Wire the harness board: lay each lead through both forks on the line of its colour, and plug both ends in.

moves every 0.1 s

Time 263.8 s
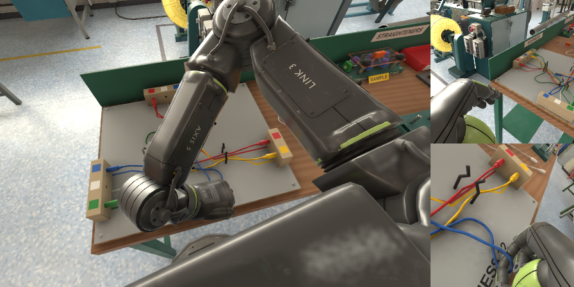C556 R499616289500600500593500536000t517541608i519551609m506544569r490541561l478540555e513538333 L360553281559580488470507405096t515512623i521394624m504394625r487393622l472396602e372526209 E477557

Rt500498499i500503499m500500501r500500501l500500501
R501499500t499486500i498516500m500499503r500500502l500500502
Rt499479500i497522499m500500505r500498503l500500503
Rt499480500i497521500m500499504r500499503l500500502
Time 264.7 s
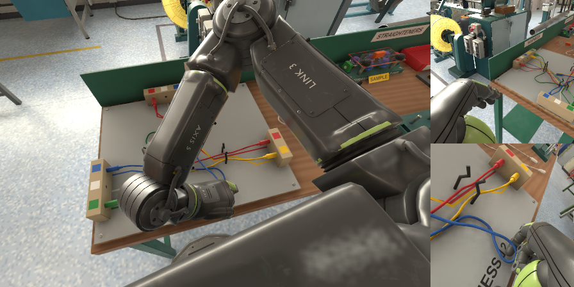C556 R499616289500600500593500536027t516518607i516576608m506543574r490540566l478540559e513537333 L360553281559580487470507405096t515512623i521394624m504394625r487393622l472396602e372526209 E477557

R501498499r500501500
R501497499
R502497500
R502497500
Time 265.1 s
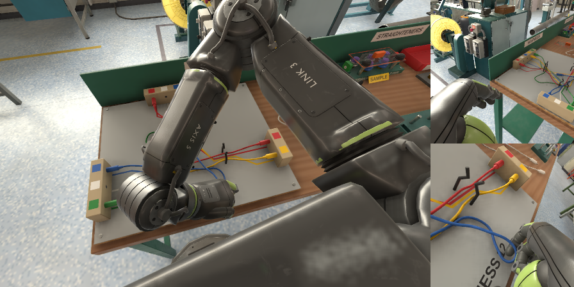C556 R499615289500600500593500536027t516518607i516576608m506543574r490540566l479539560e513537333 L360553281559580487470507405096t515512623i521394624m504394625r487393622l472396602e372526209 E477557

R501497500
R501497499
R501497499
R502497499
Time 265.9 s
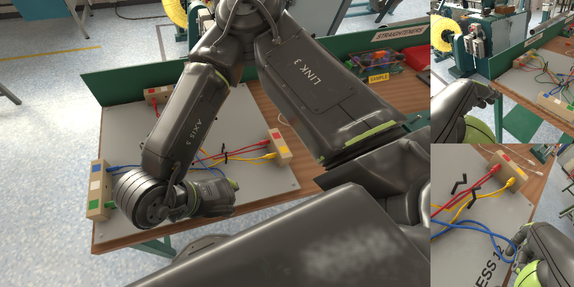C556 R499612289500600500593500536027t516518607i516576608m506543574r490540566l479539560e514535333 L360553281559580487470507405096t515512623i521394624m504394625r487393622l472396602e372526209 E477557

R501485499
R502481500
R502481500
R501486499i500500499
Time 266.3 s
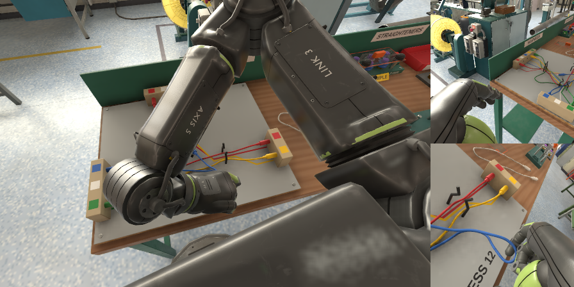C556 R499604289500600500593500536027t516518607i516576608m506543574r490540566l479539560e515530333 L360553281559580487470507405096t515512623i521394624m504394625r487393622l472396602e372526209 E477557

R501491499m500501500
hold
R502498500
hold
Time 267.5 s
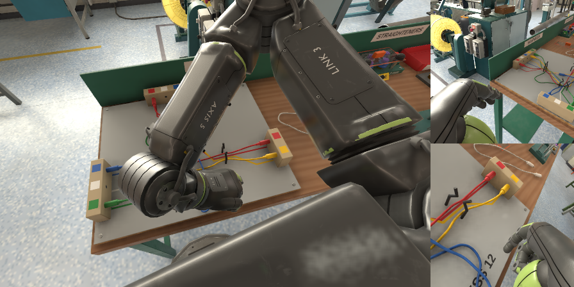C556 R502606290495600498594506535043t515507619i515587620m506544574r490540566l479539560e520531335 L360553281559580487470507405096t515512623i521394624m504394625r487393622l472396602e372526209 E477557

R510503503499500503500
R512501504499500503500t500500499
R514500504499500503500
R514498504499500503500
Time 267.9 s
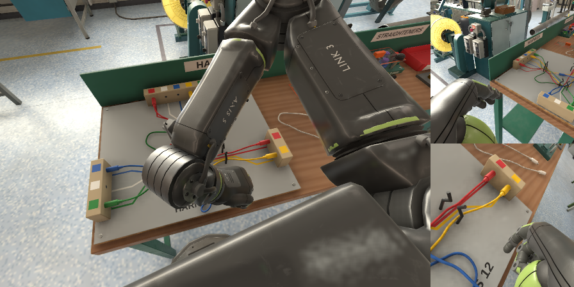C556 R507607292490599496593510535043t515507619i515587620m506544574r490540566l479539560e527531337 L360553281559580487470507405096t515512623i521394624m504394625r487393622l472396602e372526209 E477557

R514495504499499503500
R512491504
R510487504500499500500
R507484503501498499500
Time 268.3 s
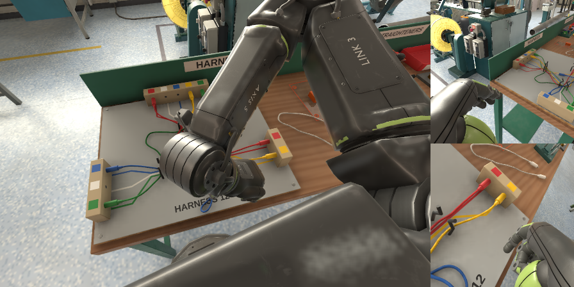C556 R511602294488599496592512536043t515507619i515587620m506544574r490540566l479539560e535528339 L360553281559580487470507405096t515512623i521394624m504394625r487393622l472396602e372526209 E477557

R505484502501498498500
R504487501
R502492501500499499500
R502496500
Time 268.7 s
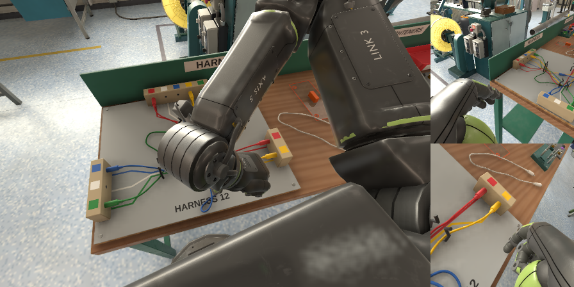C556 R512598295491599496592510539043t515507619i515587620m506544574r490540566l479539560e537524338 L360553281559580487470507405096t515512623i521394624m504394625r487393622l472396602e372526209 E477557

hold
hold
hold
R496499505501500500500t500507493i501488488
R490499511502499499500t501512488e496494498
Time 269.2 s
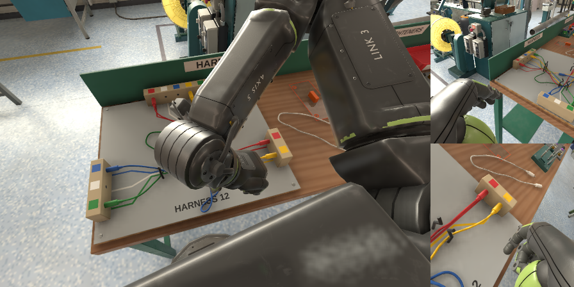C556 R510598296491600497592509539035t515511615i516579614m506544574r490540566l479539560e537524338 L360553281559580487470507405096t515512623i521394624m504394625r487393622l472396602e372526209 E477557

R481498520503497499500t501511489i501490490e492483493
R473499527504496499500t501509494i501493497e489485493
R467506533505496498500t501508498e483499496
R465514536505495498500t502509500i501495500e479509498
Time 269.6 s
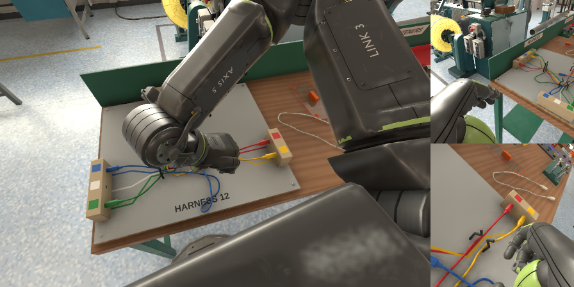C556 R498600309494600502590504544018t516524607i517570608m506544574r490540566l479539560e532520336 L360554281559580488470507405096t515512623i521394624m504394625r487393622l472396602e372526210 E477557

R469520532505495499500t501507500i500495500
R475523526505496499500t500497499i501497499
R483520517t500505497i502489496m500500497r500500498l500500498
R491513509502498500500t500500499i500498500m500499500r499500500l500499500
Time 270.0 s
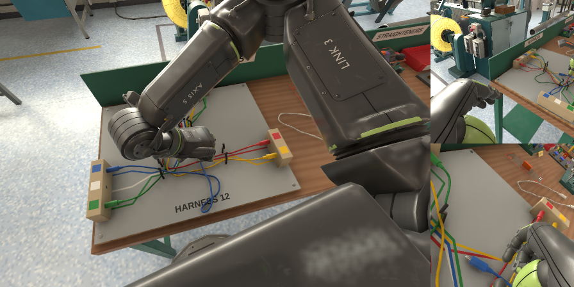C556 R488609320496600507587500549010t517528605i518562606m506544573r490540565l479539559e525526335 L360554281559580487470507405096t515512623i521394624m504394625r487393622l472396602e372526209 E477557

R497506504t500502500l500500501
R500502501501500501500t500501500i500500501m500500501r500500501l500500501
Rt500500501i500502501m500500501
R501499499
hold
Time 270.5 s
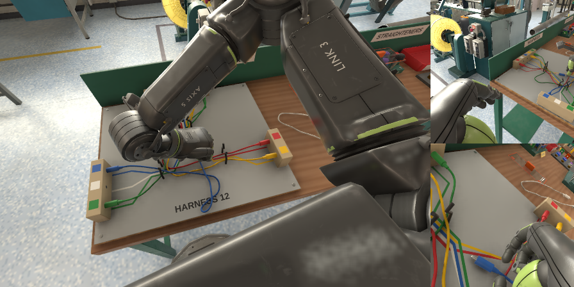C556 R487610320496600508587500549010t517529606i518564608m506543574r490540566l479539560e523528335 L360554281559580488470507405096t515512623i521394624m504394625r487393622l472396602e372526209 E477557

R501502503500501500500
R500506506500503500500
R500511508499504500500
R500514508500503500500
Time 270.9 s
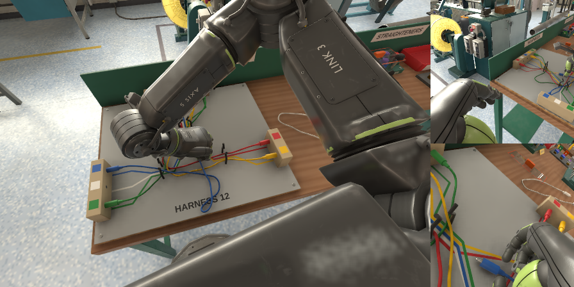C556 R487613323496600507589500546010t517529606i518565608m506543575r490540566l479539560e524530336 L360554281559580488470507405096t515512623i521394624m504394625r487393622l472396602e372526209 E477557

R500511506500502501500
R500507502
R501503500500500500500
hold
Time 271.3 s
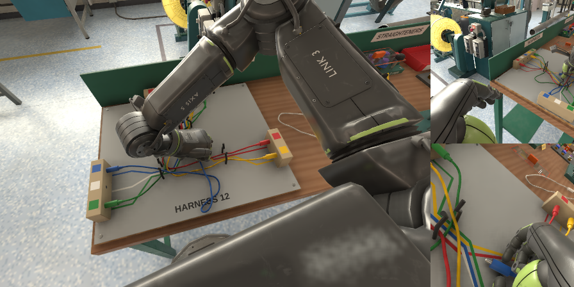C556 R486617324496600507589500545010t517529606i518565608m506543575r490540566l479539560e523532336 L360554281559580487470507405096t515512623i521394624m504394625r487393622l472396602e372526209 E477557

hold
R501500499t500505500i500495500
R501502499
Ri500495500
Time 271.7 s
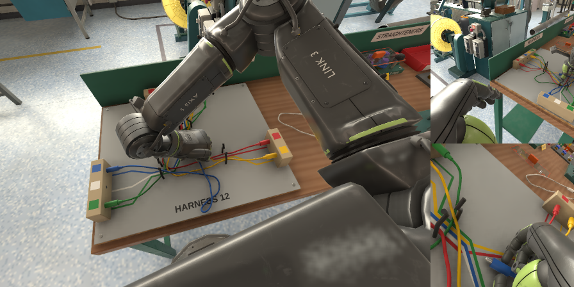C556 R486617324496600507589500545004t517533606i518561608m506543575r490540566l479539560e523533336 L360554281559580487470507405096t515512623i521394624m504394625r487393622l472396602e372526209 E477557

R501499500i500495500
R501491501t500501500i501495500
R499482502501501501500t500498500i500499499
R494474507504503502500t501507496i502492495m500500498r500500499l500500499
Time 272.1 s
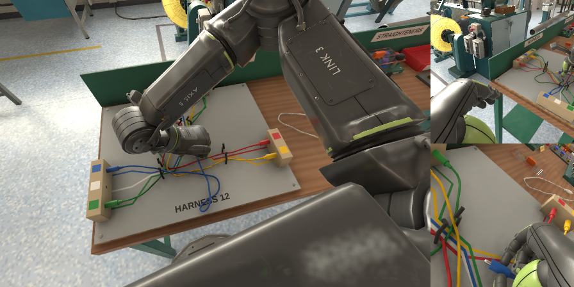C556 R485612325495599509590501544003t517532607i518558608m506543575r490540566l479539560e524531336 L360554281559580487470507405096t515512623i521394624m504394625r487393622l472396602e372526209 E477557

R488471515507506503500t502517490i503485489m500500497r500500497l501500497
R484474525509509504500t504523485i505480485m500500497
R484481532510510504500i504481487m500500497r500500497l501501497
R487490536507509503500t503522487i504479486m500500497r500500497l501500497
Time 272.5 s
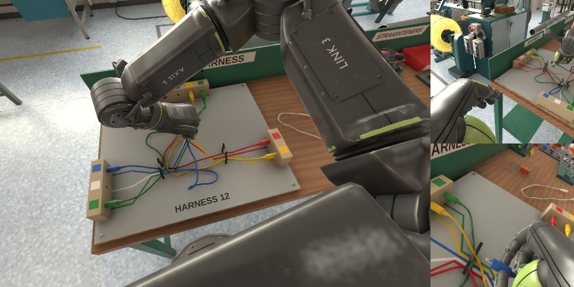C556 R478603338492597523595500532000t518536604i519557607m506543571r490540563l479540556e523525334 L360554281559580488470507405096t515512623i521394624m504394625r487393622l472396602e372526209 E477557

R491497538504508501500t503521488m500500497r500500497
R494503534m500500497r500500497l500500498
R496506528500502500500t503521486i505478484m500500497r500500497l500500498
R496506523
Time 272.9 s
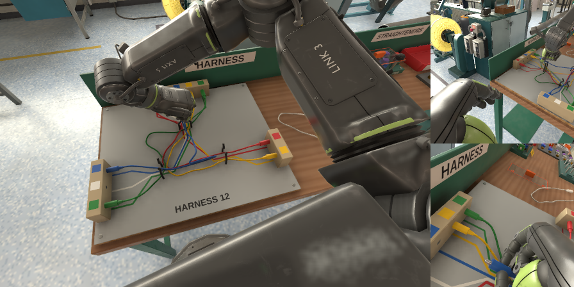C556 R475604352494597524597500525000t517536605i519556608m507543567r491540559l479539553e521528335 L360554281559580487470507405096t515512623i521394624m504394625r487393622l472396602e372526209 E477557

R496506520501500501500m500500497r500501498l500501498
R497507517
R498508515
R499508514m500501498r499501499l500501499
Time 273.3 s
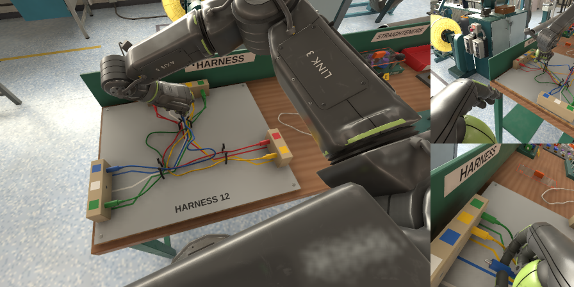C556 R473608360493597525597500525000t517536605i519557608m507543564r491541558l479540552e520531335 L360554280559580487470507405096t515512623i521394624m504394625r487393622l472396602e372526209 E477557

R500508513499500501500
R501506511497500501500
R501503510496500502500m500501499r500501499
R501500507495500503500
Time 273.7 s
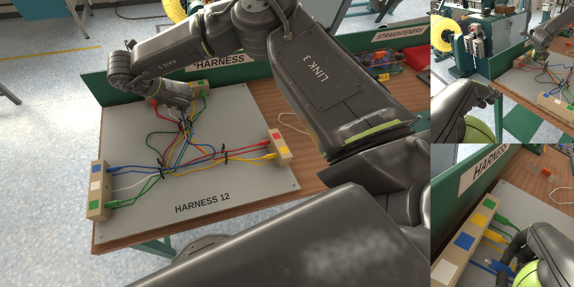C556 R473611365491598520597503525000t517536605i519557608m507545563r490542557l478541551e520534335 L360554280559580487470507405096t515512623i521394624m504394625r487393622l472396602e372526209 E477557

R502499504496500502500
R502498502498500501500
hold
hold
hold
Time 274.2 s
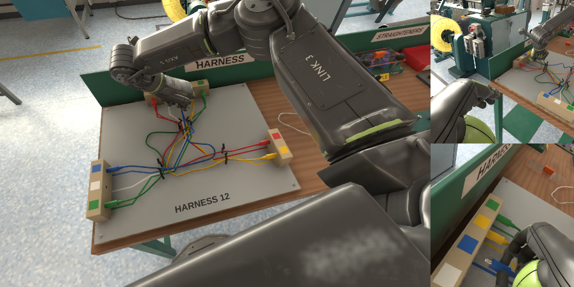C556 R473610366490598517597506525000t517536605i519557608m507545562r490542556l478541551e521535336 L360554280559580487470507405096t515512623i521394624m504394625r487393622l472396602e372526209 E477557

R501500501497501499500
R501502504494502499500
R500503507494502499500
R500502508495502499500
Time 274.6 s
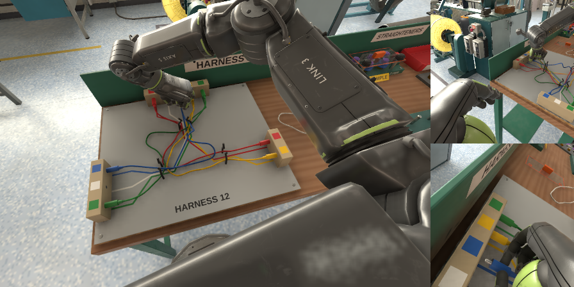C556 R473611367492599511597506523000t517536605i519557608m507545562r490542556l478541551e520537336 L360554280559580488470507405096t515512623i521394624m504394625r487393622l472396602e372526209 E477557

R500500508497503499500
R499499507499503500500
R499500508500505500500
R499500510500506500500
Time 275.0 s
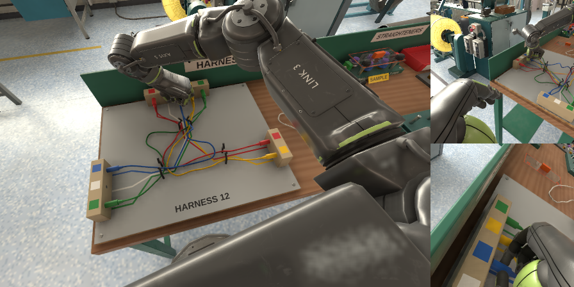C556 R472612370493599508598505517000t517536605i519557608m507545562r490542556l478541551e516540335 L360554281559580488470507405096t515512623i521394624m504394625r487393622l472396602e372526209 E477557

R498500511501507500500
R498500511501507501500
R498500511501505501500t506520487r500501499l500501500
R498500511501504501500e491511497
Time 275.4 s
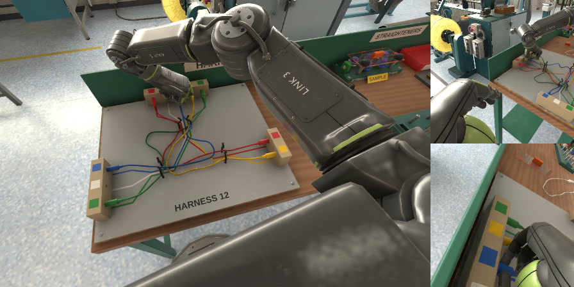C556 R471612373494599509600505507000t514537605i518557608m507545562r490542556l478541551e512543334 L360553281559580488470507405096t515512623i521394624m504394625r487393622l472396602e371526211 E477557

hold
hold
R499500510
hold
Rt505516491i504482488
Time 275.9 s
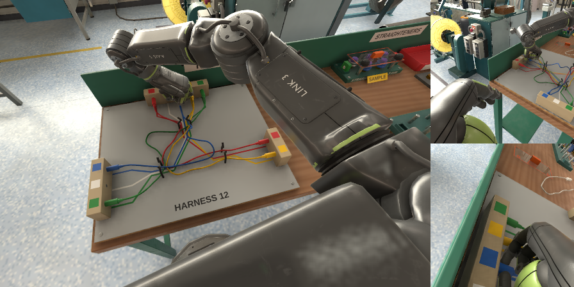C556 R471612374495599509600505505000t513537605i518557608m507545562r490543556l478542551e512544334 L360553281559580488470507405096t515512623i521394624m504394625r487393622l472396602e371526211 E477557

Rt502506497i501493497
R499500508500499501500t500499500i500501500
R500500505500497500500t501496500i500502500
R502499501500495500500t501494500i500503499e505500503
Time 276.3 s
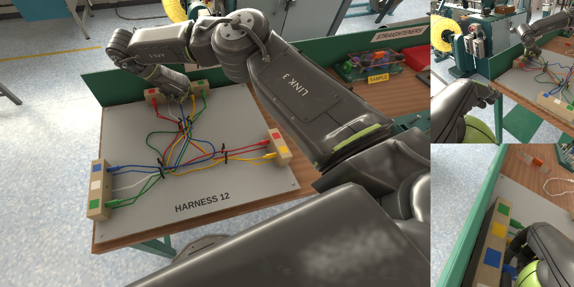C556 R471612374494599509600505507001t513536604i518560609m507545562r490543556l478542551e512544334 L360554281559580488470507405096t515512623i521394624m504394625r487393622l472396602e372526210 E477557

R503497497500495501500t502491503i499506499m500499505r500498504l501498503
R506493495500495501500t503495502i499506499m500498507l500499503
R510483494500498500500t503497501i499507499m500498508r500498507l500499504
R515472494500503500500t503500500m500500506l500499502
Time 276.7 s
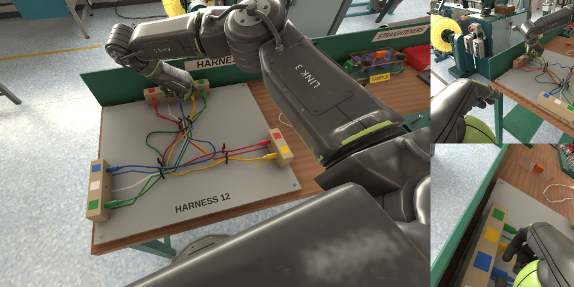C556 R473606371494599509599505512011t516529606i517567607m507543570r490541561l478541555e518540335 L360553280559580487470507405096t515512623i521394624m504394625r487393622l472396602e372526209 E477557

R523464495499511500500i500501500m500500505r500500504l501498504
R532462497499519500500i500498500r500500502e520473503
R542469499500526500500r500500502l501499503e526472503
R551478499500532499500r500500502e531478504
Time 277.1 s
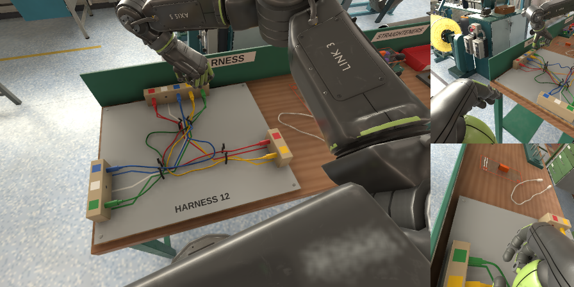C556 R489593370497599511598505480010t517529606i517566607m507543574r490540565l479539558e528529337 L360553280559580488470507405096t515512623i521394624m504394625r487393622l472396602e372526209 E477557

R557489499499535499500l500500502e537487505
R559496499499537500500e543495505
R561499499499538500500e547500504
R561499498499537499500e548501501
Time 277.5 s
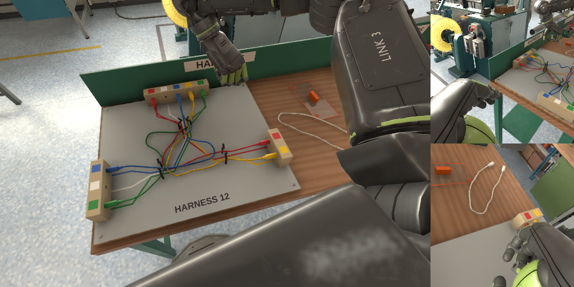C556 R511591370502599510577505436010t517529606i517566607m507543574r490541566l479539560e547526339 L360553280559580487470507405096t515512623i521394624m504394625r487393622l472396602e372526209 E477557

R560499498498537499500
R560499498498537500500
R561500499499538500500
R561499499499538500500
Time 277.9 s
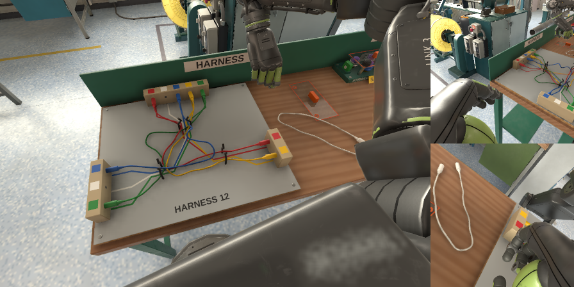C556 R540591368508600504523502403010t517529606i517566607m507543574r490541566l479539560e570528336 L359553280559580488470507405096t515512623i521394624m504394625r487393622l472396602e372526209 E477557

R560499499499537500500
R560499498499537500500
R559499498499536500500
R559499498499536500500
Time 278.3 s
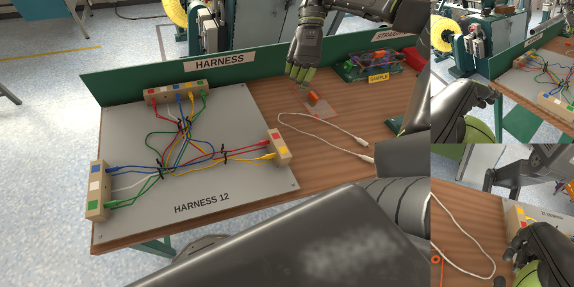C556 R566591367508600498467501406010t517529606i517566607m507543574r490541566l479539560e591532328 L359553280559580488470507405096t515512623i521394624m504394625r487393622l472396602e371526209 E477557

R554500499500533500500
R546500499500528500500
R533499498500520500500
R520499499500512500500
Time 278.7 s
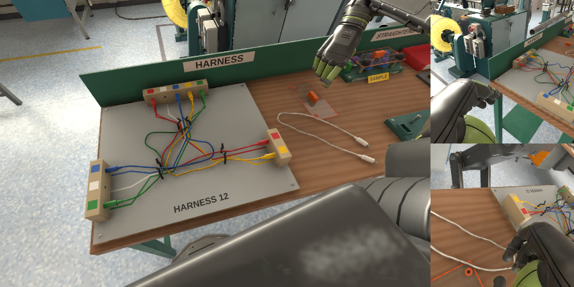C556 R583591367506600495435500424010t517529606i517566607m507543574r490541566l479539560e602536320 L359553280559580487470507405096t515512623i521394624m504394625r487393622l472396602e371526209 E477557

R509499499500505500500
R502499499
hold
hold
